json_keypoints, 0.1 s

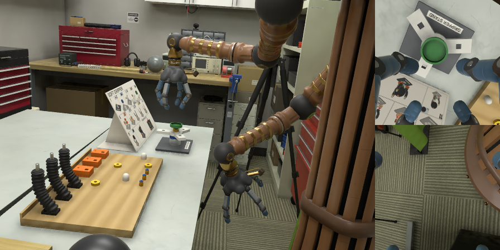R 361 16 620, 5 -52 -85, -13 84 -52, 195, tips 0 -110 179, 109 0 179, 0 109 179, -109 0 179. L 761 173 958, 1 0 -100, -82 -57 0, 79, tips 0 50 178, 49 0 179, 0 -49 178, -49 0 179. Base. Camera -601 907 1311, 82 -50 -28, -50 -86 7
{"right": {"points": [355.0, 78.2, 722.5, 374.9, -74.8, 675.8, 346.2, 107.1, 564.1], "thumb": [0.0, -109.6, 178.9], "index": [109.4, 0.0, 179.0], "middle": [0.0, 109.4, 179.0], "ring": [-109.4, 0.0, 179.0]}, "left": {"points": [760.4, 173.6, 1078.3, 720.7, 144.8, 958.1, 802.0, 201.7, 958.6], "thumb": [0.0, 49.6, 178.3], "index": [49.5, -0.1, 178.6], "middle": [0.0, -49.2, 178.5], "ring": [-49.4, 0.1, 178.7]}, "base": [0.0, 0.0, 0.000]}

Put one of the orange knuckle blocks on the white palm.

{"right": {"points": [355.0, 78.5, 722.2, 374.9, -74.6, 675.7, 346.2, 107.1, 563.8]}, "left": {"points": [758.4, 208.3, 1115.8, 719.4, 178.5, 995.6, 798.5, 238.2, 996.0], "thumb": [0.0, 50.1, 178.3], "index": [49.8, -0.2, 178.7], "middle": [0.0, -49.5, 178.7], "ring": [-49.8, -0.1, 178.9]}, "base": [-0.1, 0.0, 0.000]}
